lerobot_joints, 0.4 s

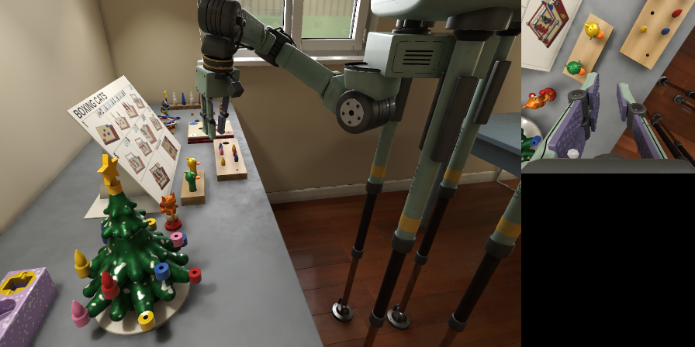R joints 48 108 -66 122 -71 106 -56, 601 80 189, 15 -14 -98, -72 -70 -1, 22. Torso joints 608. Base. Camera 432 728 422, 7 -87 -48, -100 -9 1
{"j1.pos": 47.8, "j2.pos": 108.3, "j3.pos": -65.5, "j4.pos": 121.8, "j5.pos": -71.2, "j6.pos": 106.0, "j7.pos": -55.9, "grip.pos": 18, "t1.pos": 607.7, "forward.pos": 0.0, "left.pos": 0.0, "turn_left.pos": 0.0}

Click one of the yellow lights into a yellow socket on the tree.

{"j1.pos": 65.2, "j2.pos": 103.3, "j3.pos": -71.5, "j4.pos": 128.2, "j5.pos": -79.5, "j6.pos": 99.5, "j7.pos": -71.0, "grip.pos": 18, "t1.pos": 607.8, "forward.pos": 0.0, "left.pos": 0.1, "turn_left.pos": 0.0}
